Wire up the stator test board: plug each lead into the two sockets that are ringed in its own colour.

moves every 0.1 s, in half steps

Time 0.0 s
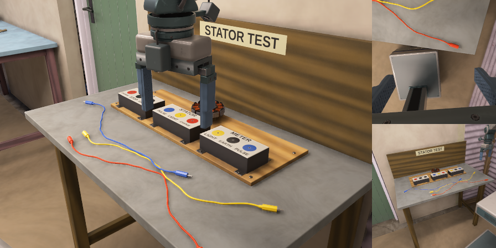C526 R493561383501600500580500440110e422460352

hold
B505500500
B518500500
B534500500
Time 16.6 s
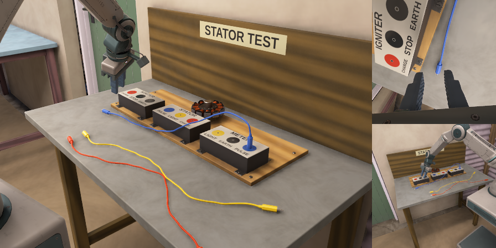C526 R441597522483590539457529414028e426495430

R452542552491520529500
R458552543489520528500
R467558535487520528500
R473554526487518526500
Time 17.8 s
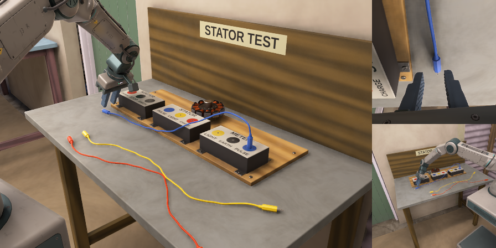C526 R429614535463587533434500425028e428520443

R489516501
R489522501
R489524501
R493524502
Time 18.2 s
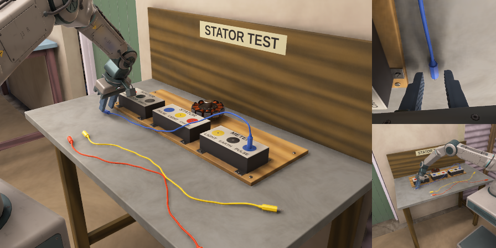C526 R426619535462587533434500425028e427522444

R496520501
R498514500
R500506500
hold
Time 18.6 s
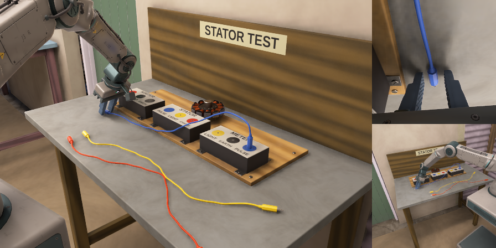C526 R426622535462587533434500425028e427524445

hold
R502500500500500500473
hold
hold
R500498498
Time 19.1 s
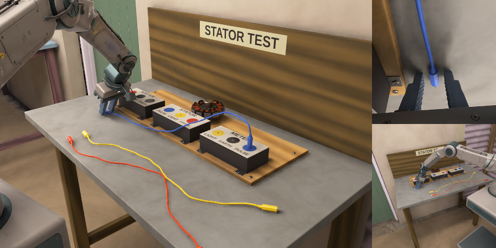C526 R426622535462587533434500425028e427525445

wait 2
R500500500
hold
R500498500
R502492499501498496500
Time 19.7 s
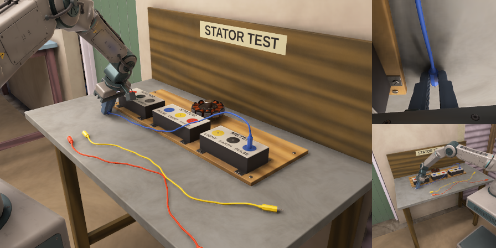C526 R426622535462587533434500425012e427524444

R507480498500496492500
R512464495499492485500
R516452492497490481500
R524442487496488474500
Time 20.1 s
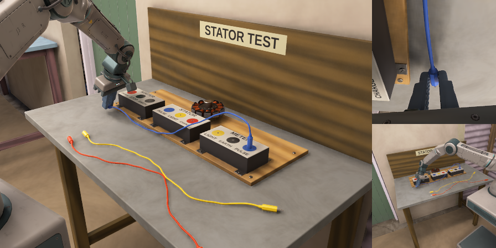C526 R428615534470590531438506422013e424519443

R531442483496486468500
R538450480494486466500
R542458479492488465500
R545462478493488463500
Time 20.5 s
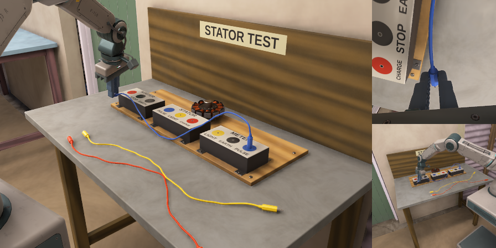C526 R435605531487596526447515416011e416510441

R545464478493488463500
R545464478493488463500
R545466478491490463500
R545470476491490463500
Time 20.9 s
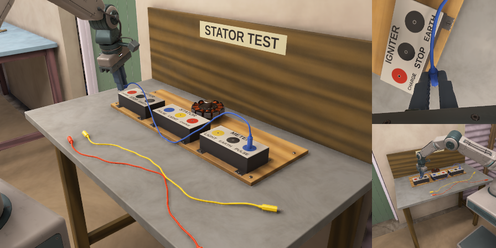C526 R444598526511597520460523411011e408506439

R545476476492488465500
R547482477492488465500
R549488477490488465500
R549494477490488465500
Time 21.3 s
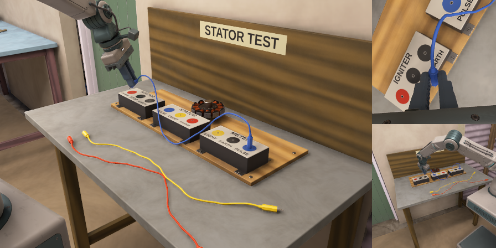C526 R455593520537592515476526406011e400505438

R549496475490488465500
R550494473490488465500
R550494473490486465500
R551496476490484465500
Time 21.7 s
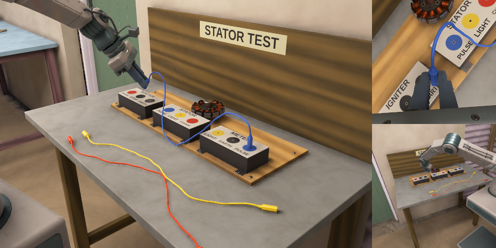C526 R466592515558580513491523403011e392508438

R551496476490484467500
R547498477489482469500
R543504476489480469500
R536512478489478470500
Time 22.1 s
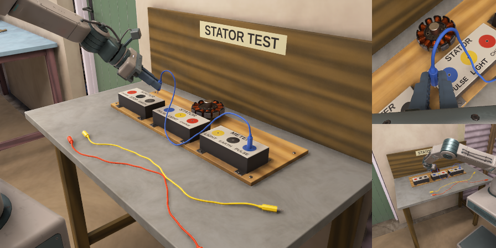C526 R475591511572568516507516402011e384513439

R529516482490478473500
R522520487489478477500
R516524492491478479500
R511526497492482484500
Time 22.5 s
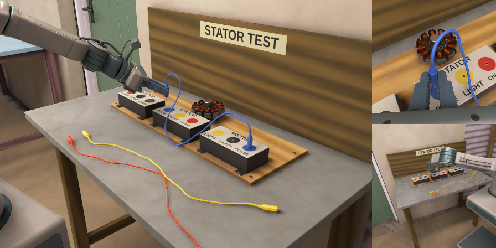C526 R481596507581553525527504404011e376524440

R507524498494486490500
R502514499497492495500
R502504499
hold
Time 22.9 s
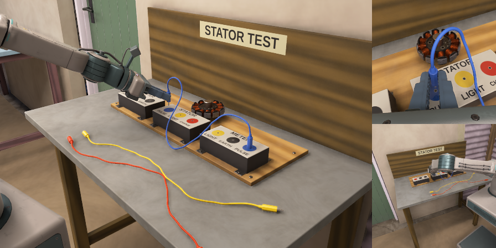C526 R482600507582550529534500406011e374529441

hold
hold
hold
hold
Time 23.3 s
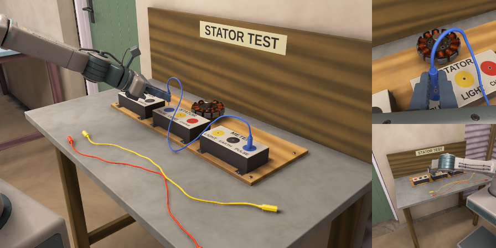C526 R482600507582550529533500406011e374529441

R500508500501498496500
R498516500503496495500
R498516500
R500510500
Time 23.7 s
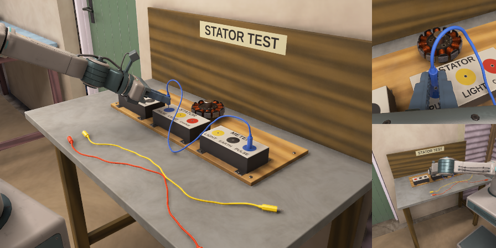C526 R482602507582548531535500406011e371534441

R502506499
R500508498
R500510500
R500514500
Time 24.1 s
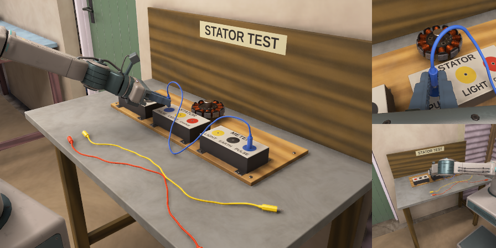C526 R482603507582548531535501406011e371536441

R500522500
R500530500
R500534500
R500540500
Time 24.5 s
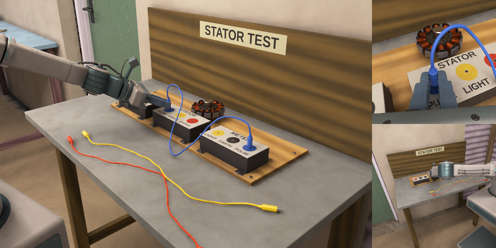C526 R482606507583546531535501406011e370541441

hold
R500530500
R500520500
R500508500
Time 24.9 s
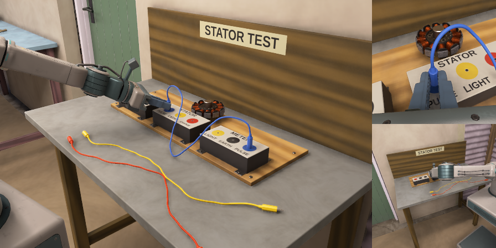C526 R482607507583545532535501406011e370541441

R500502500
R500498500
hold
hold
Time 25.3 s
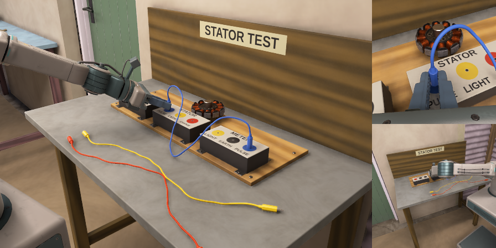C526 R482607507582548531535500406011e371538442

R500496500500500500516
hold
hold
hold
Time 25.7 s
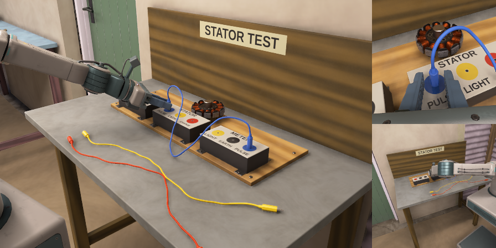C526 R482606507582548531535500406027e371538441

R497498497
R493494496
R483482494501500502500
R474470489503498505500
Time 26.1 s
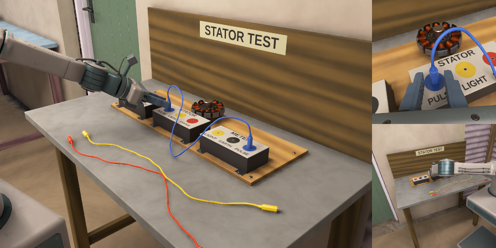C526 R480604506582548531535501406027e370536441

R463458485506496508500
R455446483509496513500
R451436482511494521500
R449432479514492526500
